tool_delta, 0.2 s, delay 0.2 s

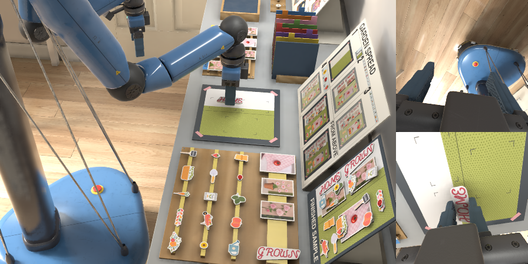R 94 901 1151, 0 100 -1, -12 0 -99, 25. L -205 915 1457, 0 100 0, 23 0 -97, 94. Base. Camera 953, 0 67 74, 100 0 0

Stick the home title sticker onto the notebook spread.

R477428515501500500492 L500500500 B500500500
